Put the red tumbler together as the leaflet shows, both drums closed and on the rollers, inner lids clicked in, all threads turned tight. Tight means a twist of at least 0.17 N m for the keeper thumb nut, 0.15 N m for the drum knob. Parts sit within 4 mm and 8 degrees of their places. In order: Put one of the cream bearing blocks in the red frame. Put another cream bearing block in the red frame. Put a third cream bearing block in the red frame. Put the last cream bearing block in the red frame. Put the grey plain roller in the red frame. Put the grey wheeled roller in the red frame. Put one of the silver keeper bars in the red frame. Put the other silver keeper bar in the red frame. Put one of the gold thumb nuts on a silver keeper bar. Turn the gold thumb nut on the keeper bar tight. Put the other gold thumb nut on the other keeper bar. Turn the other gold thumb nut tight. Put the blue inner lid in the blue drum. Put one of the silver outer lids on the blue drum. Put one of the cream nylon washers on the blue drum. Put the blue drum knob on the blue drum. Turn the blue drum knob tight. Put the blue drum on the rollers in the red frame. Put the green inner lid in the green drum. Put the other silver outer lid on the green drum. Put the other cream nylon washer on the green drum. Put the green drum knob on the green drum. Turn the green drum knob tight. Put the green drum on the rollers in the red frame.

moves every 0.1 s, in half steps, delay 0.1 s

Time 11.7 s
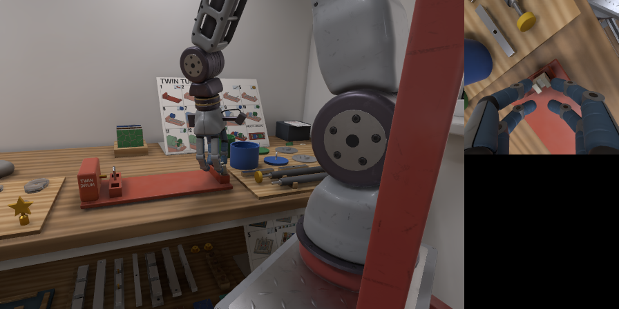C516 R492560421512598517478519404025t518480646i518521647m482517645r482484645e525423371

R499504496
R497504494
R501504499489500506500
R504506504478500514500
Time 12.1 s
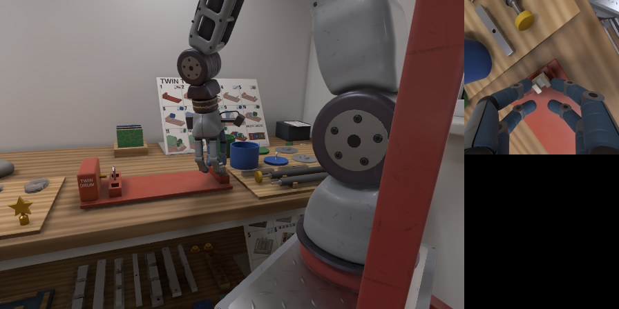C516 R491561420512598517478519404025t518479646i518521646m482517645r482484645e523423370

R506506508475502517500
R506508508478500517500
R504510507486500511500
R501506504
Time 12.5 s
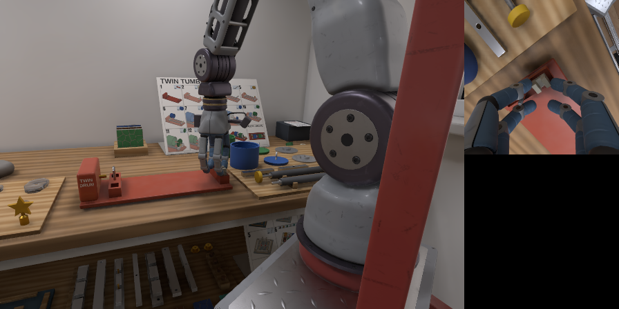C516 R492562421500600500477500403025t518479646i518521646m482517645r482484645e526424375

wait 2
Rt500502500i500497499
Rt500499500i500499500
Ri500501500m500501500r500499500
R500504500t500499500
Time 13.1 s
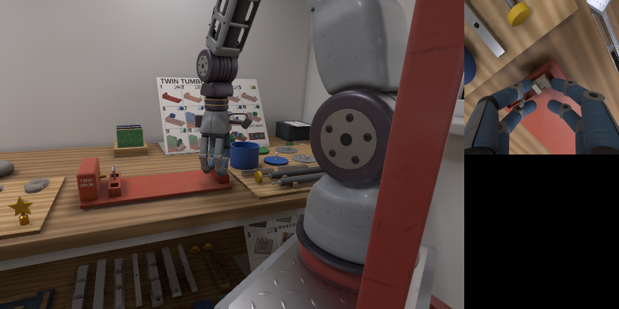C516 R492563422499600499477499403027t518479646i518521647m482517645r482484645e526424377

Rt500499500i500501500m500502500r500498500
R500502500t500498500i500502500m500502500r500498500
R500496500t500494500i500506500m500506500r500494500
R500488500t500489500i500510500m500510501r500490501
R500478500t500493500i500507500m500510501r500490501
R501470501m500507501r500493501
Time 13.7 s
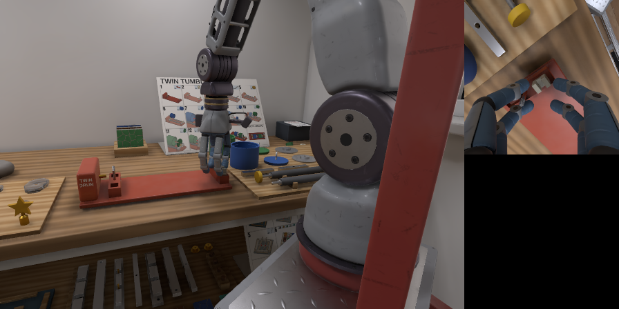C516 R492562422499600499477499403038t518473646i518527646m482523645r482478645e527424376

R507450504500502500500r500496501
R519434510500506500500
R548424525500510500500
R577428541500516500500
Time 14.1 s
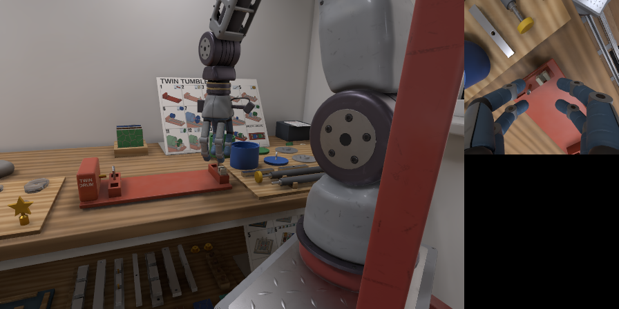C516 R494551423499600499475499403045t518469646i518530646m482529646r482471647e533421369

R600444552500520500500
R611464558500522497500
R617478561500524497500
R620490561500526497500
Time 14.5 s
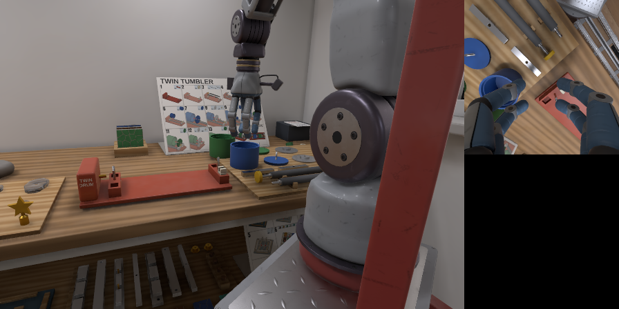C516 R514539433499600499462499408045t518469646i518530646m482529646r482471647e542418364

R620500564501526499500
R620508564501524499500
R620512564500524497500
R618516562500524497500
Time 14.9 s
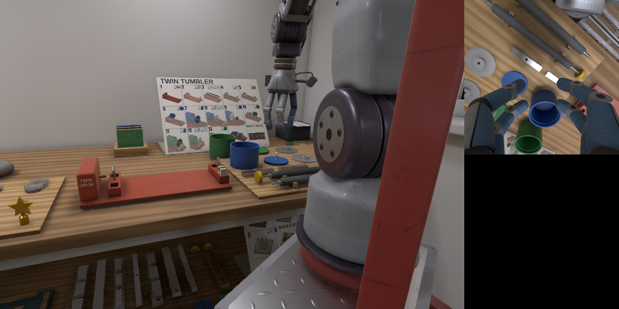C516 R540538446499600500445499416045t518469646i518530646m482529646r482471647e548419370

R618520562501524499500
R618524562501524499500
R618530562500526497500
R618532562500524497500
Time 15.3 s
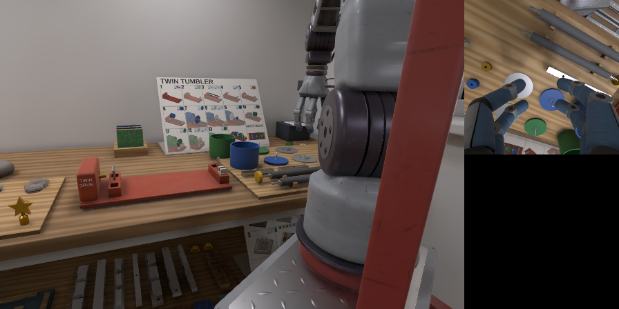C516 R566541460499600500431499428045t518469646i518530646m482529646r482471647e556424384

R615536562501524499500
R614540561501524499500
R610544559501524499500
R601548554501522499500
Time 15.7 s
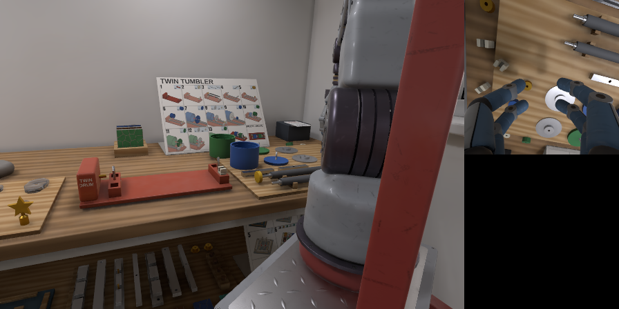C516 R591548473499600500419499442045t518469646i518530646m482529646r482471647e568433399

R577548541501516499500
R551544528501510499500
R523526514
R507510504
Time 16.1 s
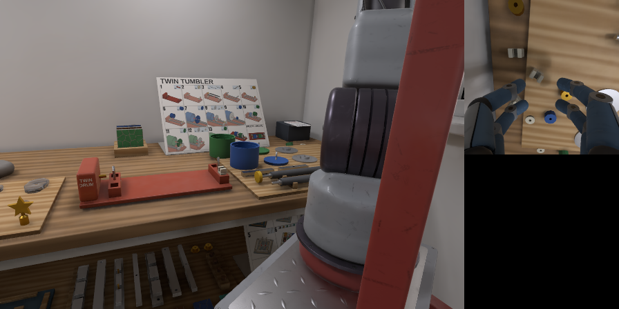C516 R609558482499600500412499452045t518469646i518530646m482529646r482471647e578443409

hold
hold
R499510499i500499500m500499500r500502500
R499522499t500501500m500500501r500501500
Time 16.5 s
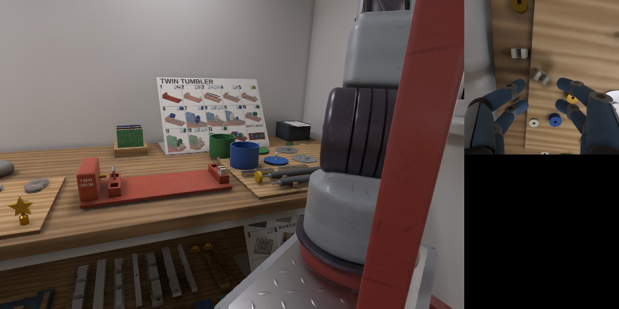C516 R610559482500600501412500453045t518469646i518530646m482529646r482471647e579444410

R500528500499502499500t500503500i500495499m500495499r500506499
R500524500t500500501i500499500m500499500r500501500
R500520500500500500500t500503500i500498500m500499500
R500514500i500496499m500496499r500504499
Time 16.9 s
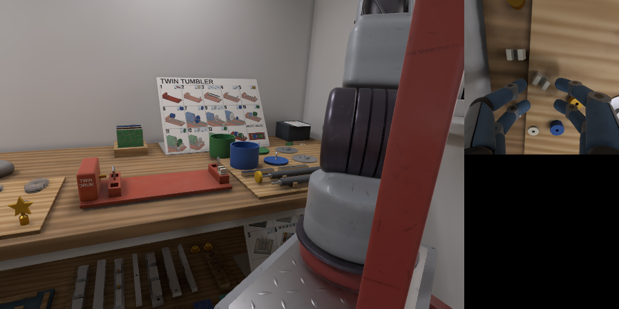C516 R610565482500600500412500453041t518471647i518528646m482527646r482474646e579446412

Rt500501500i500499500m500500501r500499500
Rt500502500i500498500m500498500r500502500
Rt500500501i500501501m500502501r500498501
hold
Rt500501500i500499500m500499500r500501500
Rt500505500i500495500m500495500r500505500
Rt500506500
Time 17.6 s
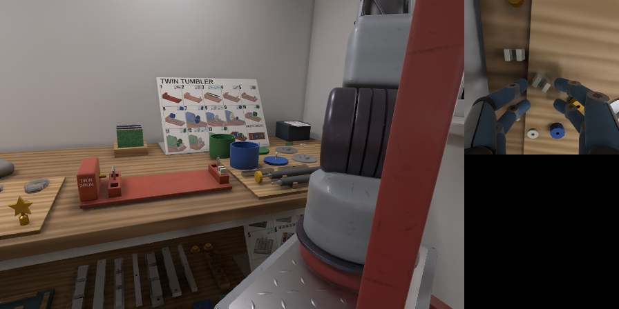C516 R610566482500600500412500453037t518474647i518526646m482526647r482474647e580447413

Rt500506500i500495500m500495500r500505500
Rt500502500i500499500m500499500r500501500
Rt500504498i500495498m500494498r500506498
hold
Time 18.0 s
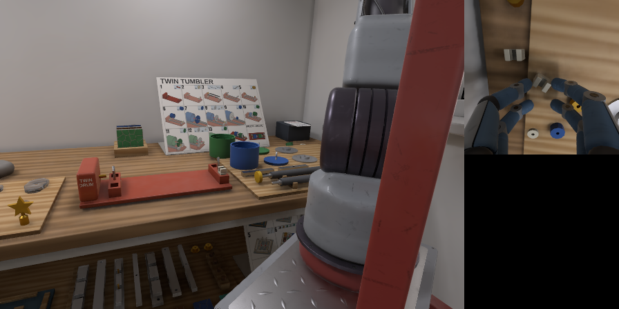C516 R610566482500600500412500453027t518479647i518522647m482521647r482479647e580447413

R500492500t500504499i500494499r500505499
R500484500
R500476500m500499500
R496470499
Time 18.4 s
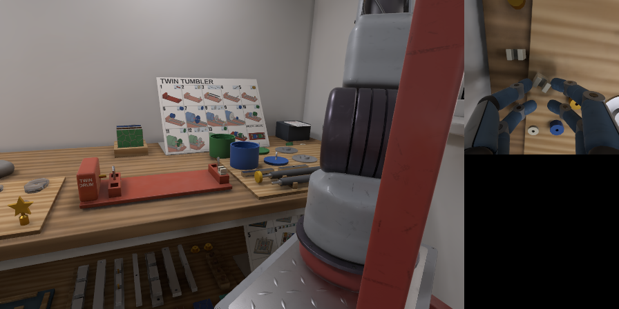C516 R610564482500600500412500453026t518480647i518521646m482516645r482484645e579446412

R477462492500504500500
R453456482500510500500
R419458468500514500500
R391464458500518500500
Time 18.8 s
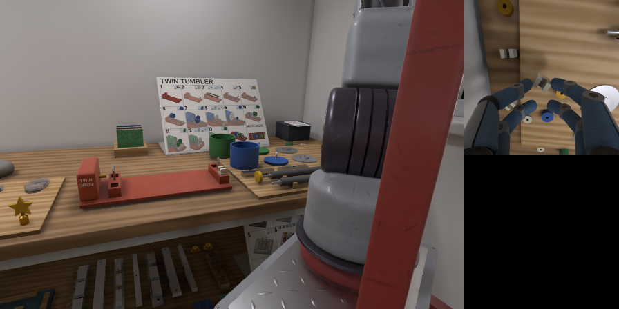C516 R602555480500600500410500457026t518480647i518521647m482516645r482485645e575441407

R376472455500522500500
R374478452499524501500
R374484452499524501500
R374486452499522501500
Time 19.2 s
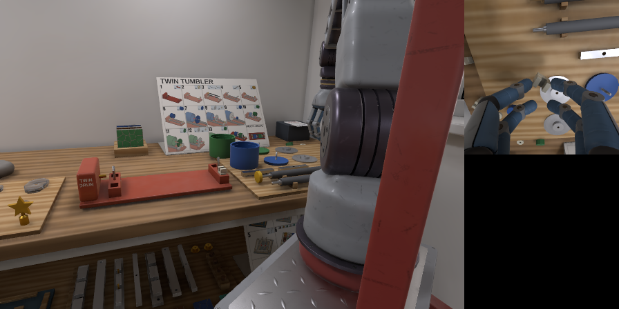C516 R576550470500600500404500473026t518480647i518521647m482516645r482485645e562431397

R371488452499522501500
R371490452500524500500
R374492452500524500500
R374494452499522501500
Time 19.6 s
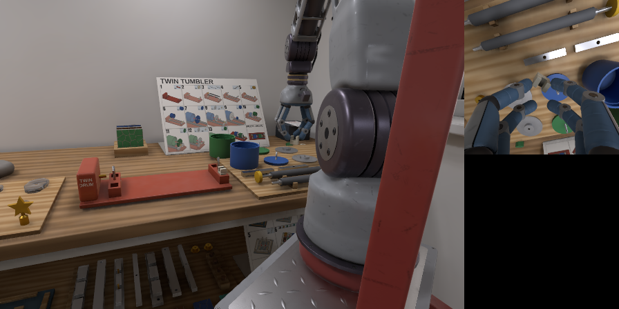C516 R548547459501600501400501490026t518480647i518521647m482516645r482485645e550425387

R372494454500522503500
R372496454500524503500
R371498452499524501500
R369500454499522501500
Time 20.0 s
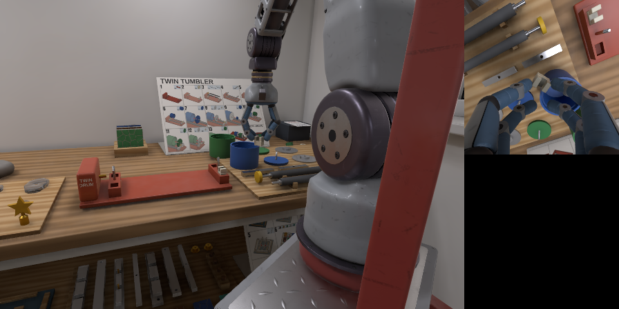C516 R520546448501600500400501508026t518480647i518521647m482516645r482485645e541423379

R372500454499522501500
R372502454500524503500
R371504455501524501500
R369504454500524500500
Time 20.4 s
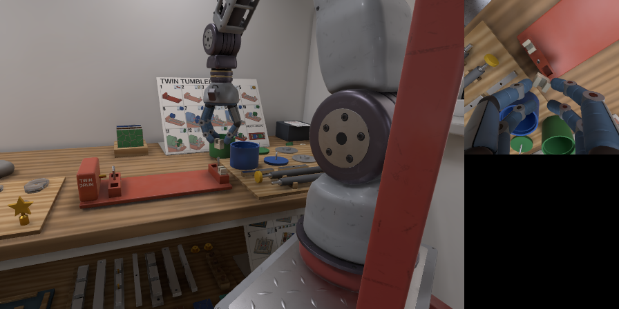C516 R492546438500600501403500525026t518480647i518521647m482516645r482485645e531423376

R369508454499522501500
R372510454499522501500
R371514455500524503500
R371516455500524503500
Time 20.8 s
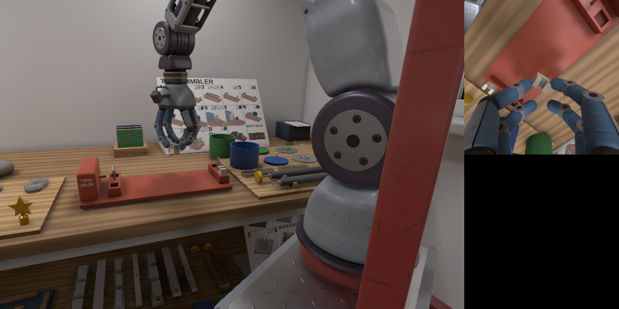C516 R464548427501600500409501541026t518480647i518521647m482516645r482485645e519426376

R375522456499522501500
R385530458499520501500
R412536467500516503500
R442536480500510503500
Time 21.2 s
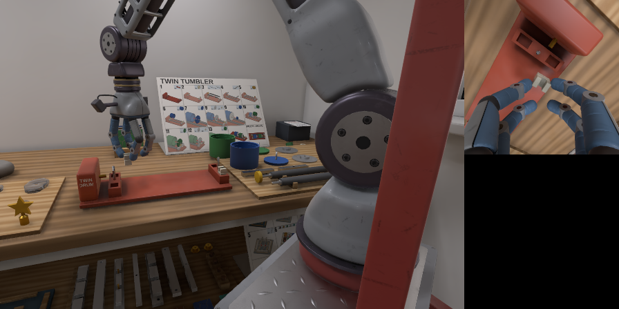C516 R438553418501600500417501555026t518480647i518521647m482516645r482485645e503433376

R472524492
R493510499500502500500
hold
hold
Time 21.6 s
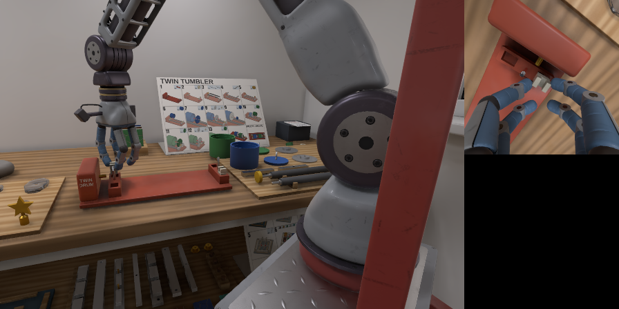C516 R433558416500600500419500558026t518480647i518521647m482516645r482485645e496437377

R499500501497500489500
R497500503494502477500
R494506503494502472500
R493506502494500475500
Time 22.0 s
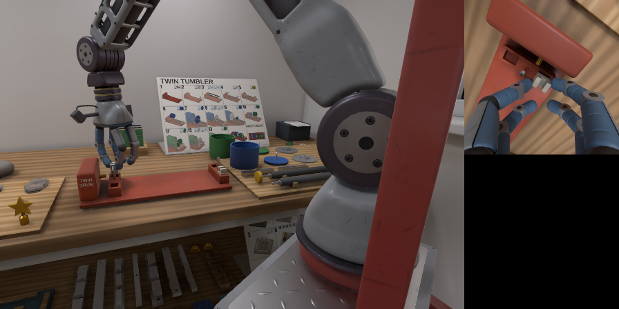C516 R433558416511599497420510559026t518480647i518521647m482516645r482485645e493440378

R493510502496500484500
R496506501
R496504501
R494502503501500501500
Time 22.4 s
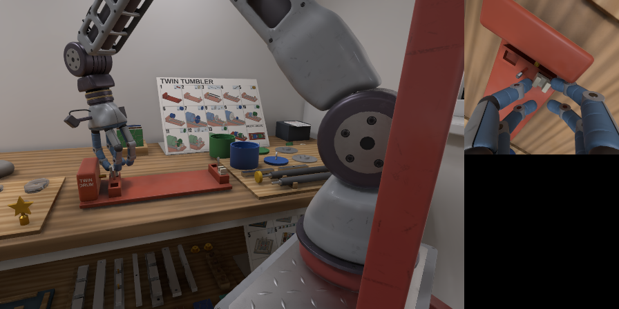C516 R432559416521598495421520559025t518480647i518521647m482516645r482485645e487445381

R501504501504500513500
R508506500506500525500
R510508498507500530500
R510512498507500527500
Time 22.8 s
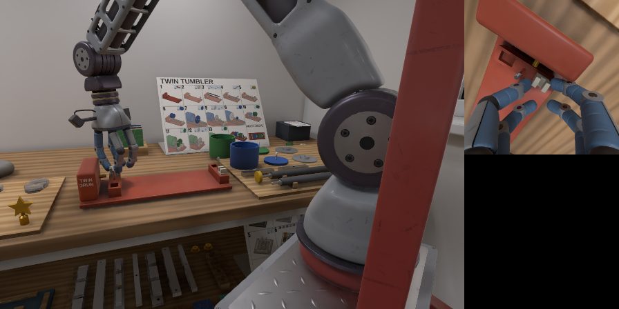C516 R432560417509600498420508559025t518479647i518520647m482516645r482485645e490442380

R508510497503500517500
R504508499
hold
hold
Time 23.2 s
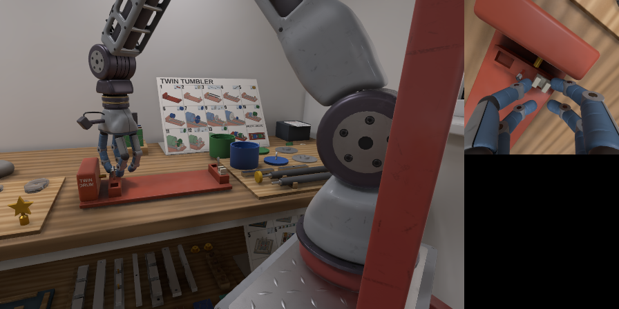C516 R433562416498600500419499559025t518479647i518520647m482516645r482485645e495438378

Rt500503499i500496499
Rt500501500i500499500
Rt500499500i500501500
Rm500501500r500499500
Rt500499500i500501500m500502500r500498500
Rt500499500i500501500
R500494500t500497500i500503500m500504500r500496500
R500486500t500494500i500506500m500508501r500491501
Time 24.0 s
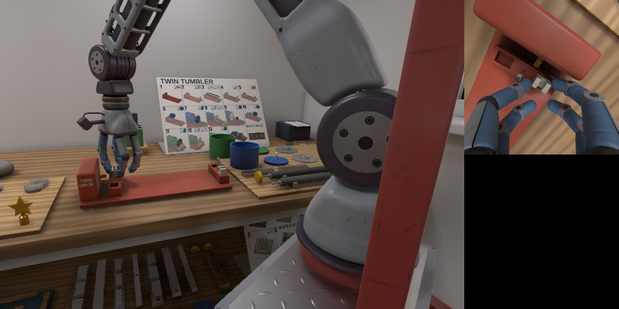C516 R433562416499600500419499559029t518478647i518522647m482517645r482483645e495438378

R500476500t500493500i500507500m500511501r500489501
R504472501500502500500m500509501r500490501
R523466505500506500500m500506501
R548462514500510497500
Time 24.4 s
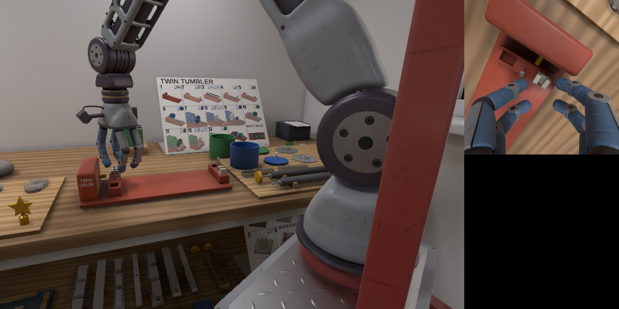C516 R433558416499600500420499560042t518471647i518529647m482527646r482473646e497436377

R582464524499518496500
R608474533499524496500m500501500
R625480535497526494500
R629488537497528494500
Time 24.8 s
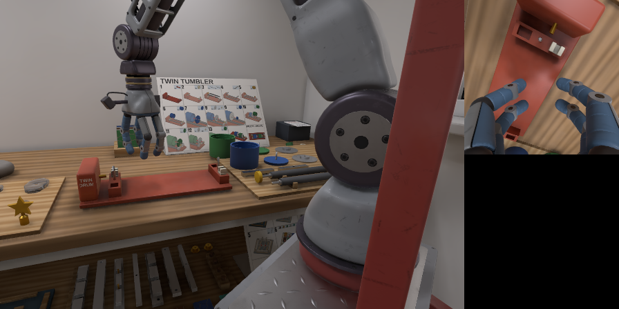C516 R450551421501600500428501569044t518470647i518530647m482529647r482471646e509430376

R631492538498528493500
R629494537498528493500
R629496537498528493500
R631498538498528493500
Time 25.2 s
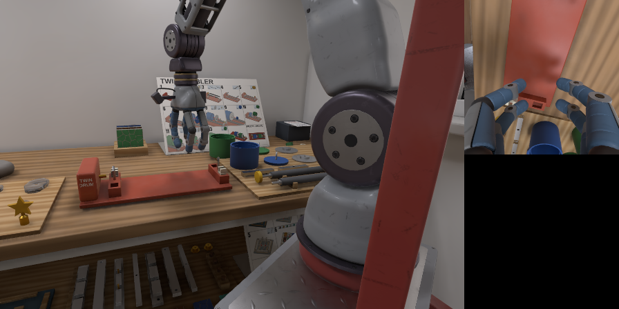C516 R478549429504600497444505583044t518470647i518530647m482530646r482471647e523425376

R631500538500528492500
R631500538500528492500
R631500538500528492500
R631502538500528492500
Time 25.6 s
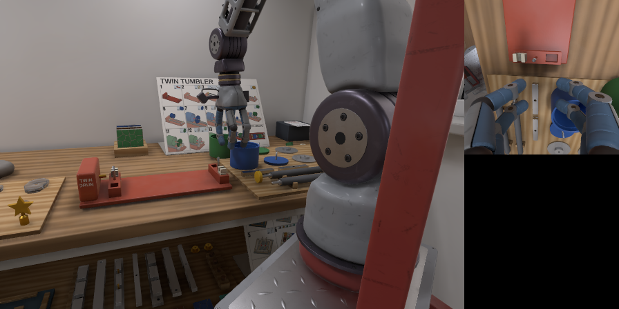C516 R507548437507600495463507593044t518470647i518530647m482530646r482471647e534423377

R632502539500528492500
R631504541501528490500
R631506541501528490500
R631506541503528491500
